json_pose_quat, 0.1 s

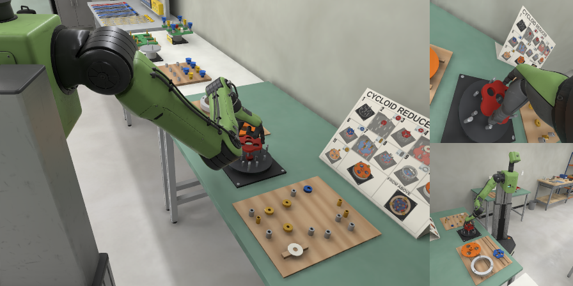R 414 -516 939, -7 -4 -100, -8 -100 5, 58, tips 14 -3 125, 14 95 126, 6 45 63, -10 43 56. Base. Camera -520 -332 1570, 82 -5 -56, -5 -100 2
{"arm": {"position": [0.414, -0.516, 0.939], "rotation": [0.021, 0.998, -0.041, -0.035], "gripper": 0.058, "thumb": [0.014, -0.003, 0.125], "index": [0.014, 0.095, 0.126], "middle": [0.006, 0.045, 0.063], "ring": [-0.010, 0.043, 0.056]}, "base": [0.000, 0.000, 0.000]}

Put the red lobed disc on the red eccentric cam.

{"arm": {"position": [0.407, -0.520, 0.935], "rotation": [0.026, 0.998, -0.055, -0.033], "gripper": 0.043, "thumb": [0.015, 0.016, 0.127], "index": [0.015, 0.076, 0.127]}}
